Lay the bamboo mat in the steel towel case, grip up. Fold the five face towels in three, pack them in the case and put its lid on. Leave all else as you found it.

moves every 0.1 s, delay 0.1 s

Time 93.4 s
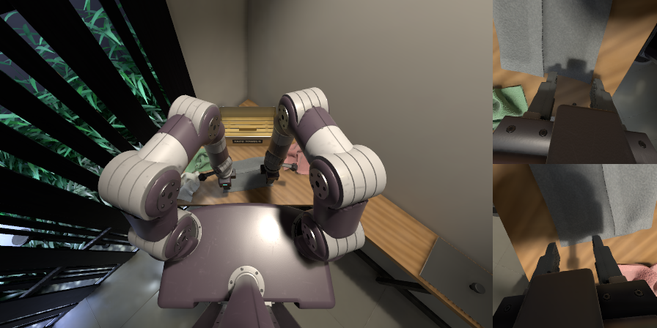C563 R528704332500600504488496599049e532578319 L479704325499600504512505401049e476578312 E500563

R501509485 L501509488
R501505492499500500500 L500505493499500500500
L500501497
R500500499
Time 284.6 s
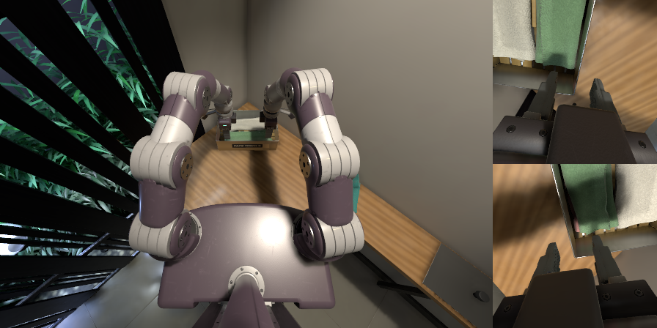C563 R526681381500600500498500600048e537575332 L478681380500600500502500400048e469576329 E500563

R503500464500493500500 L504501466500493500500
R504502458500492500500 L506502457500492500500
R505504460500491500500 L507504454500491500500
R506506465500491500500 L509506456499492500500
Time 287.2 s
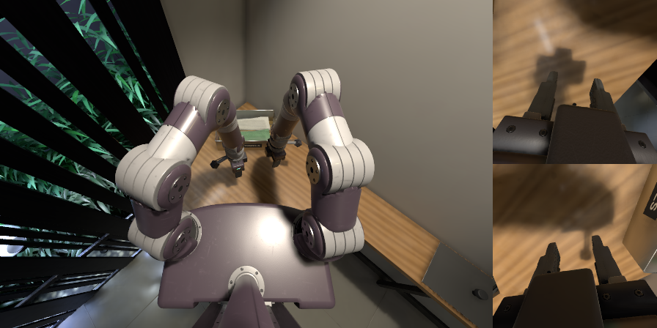C563 R533695350500600500468500595048e538571327 L491692336500600500532500405048e482569315 E500563

B501485453
B501481443
B502478434
B502476427
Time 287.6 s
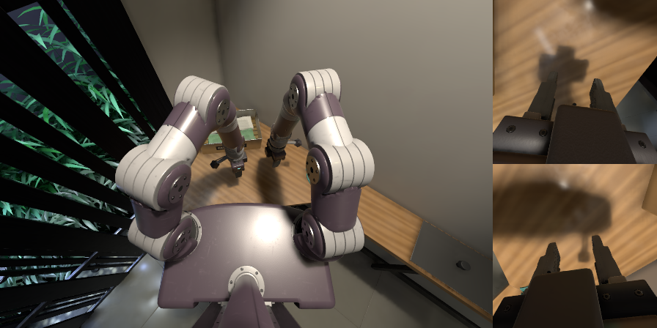C563 R533695350500600500468500595048e538571327 L491692336500600500532500405048e481569315 E500563

B501475423
B501473420
B501473420
B501474421
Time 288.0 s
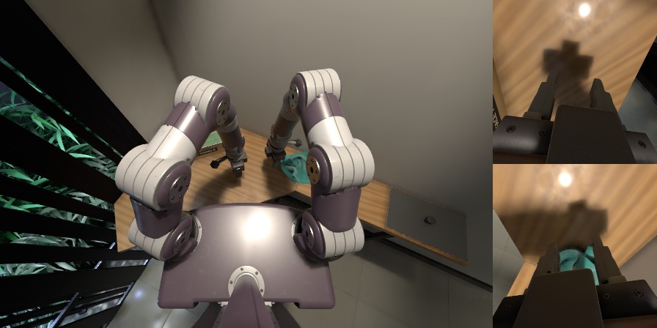C563 R533695350500600500468500595048e538571326 L491692336500600500532500405048e481569315 E500563

B501475425
B501477431
B501480439
B501483449
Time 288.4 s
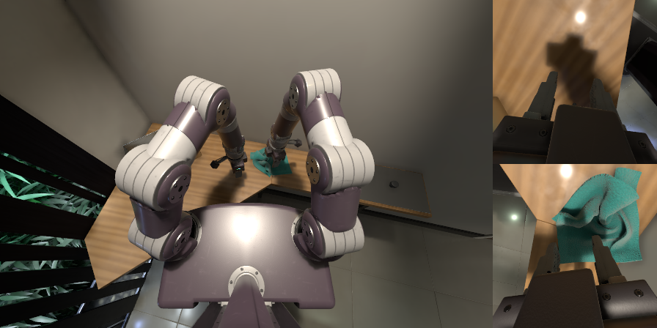C563 R533695350500600500468500595048e537571327 L490692336500600500532500405048e480569315 E500563

B501487459
B501491471
B501495483
hold
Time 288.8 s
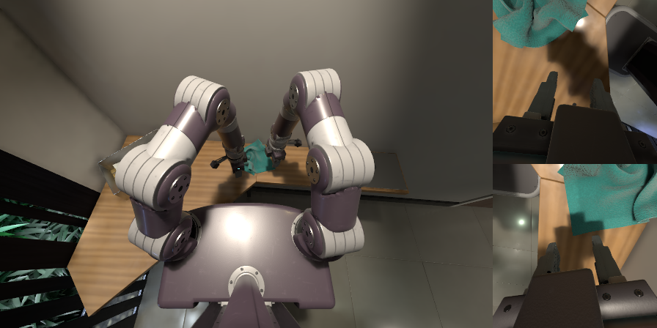C563 R532695350500600500468500595048e537571327 L490692336500600500532500405048e480569315 E500563

hold
hold
hold
hold
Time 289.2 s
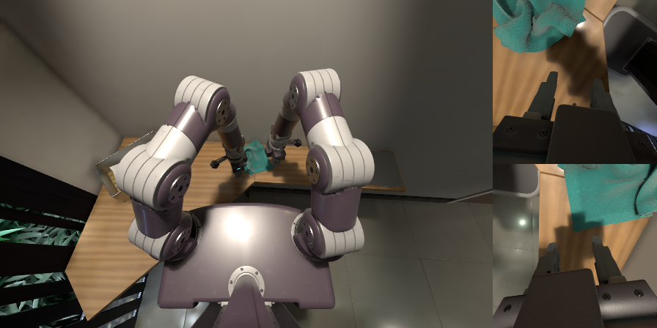C563 R533695350500600500468500595048e538571327 L491692336500600500532500405048e481569315 E500563

R499505499
R498512499
R497519499
R496523499
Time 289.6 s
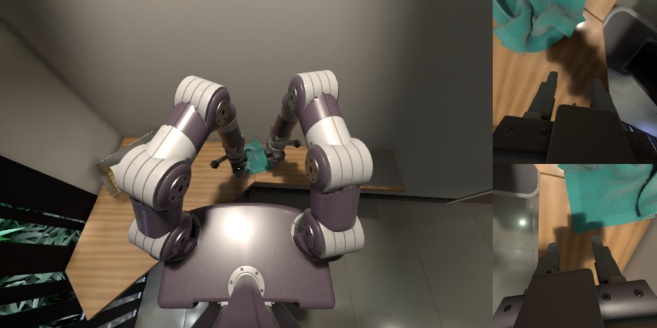C563 R532697350500600500468500595048e537574328 L490692336500600500532500405048e481569315 E500563

R496524499
R497522499
R498519499
R499516499
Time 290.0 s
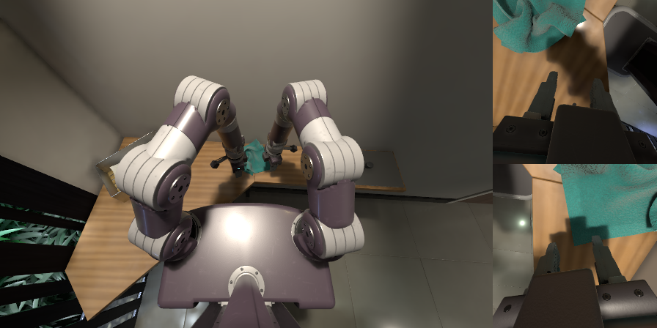C563 R531707350500600499468501595048e535582331 L490692336500600500532500405048e481569315 E500563

R500514500
R500513499
R500511499
R500509499500501500500
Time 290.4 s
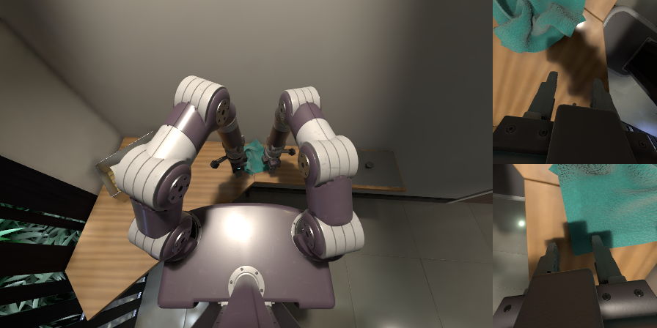C563 R531714350500600500468500595048e535589333 L490692336500600500532500405048e481569315 E500563

R500505500
R500503499
hold
R500501499
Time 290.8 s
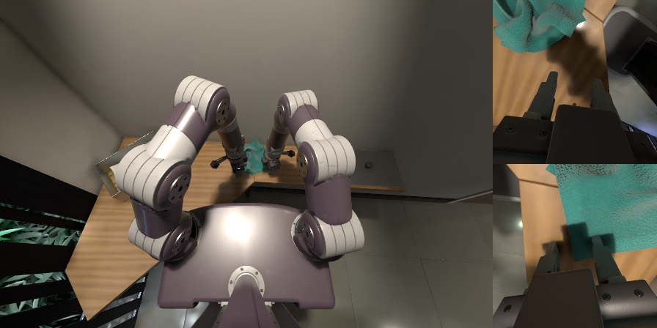C563 R531716350500600500469500595048e535591334 L490692336500600500532500405048e481569315 E500563

R500501499500500500500
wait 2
R500500499500500500476
R500500499500500500460
R500500499499500500460
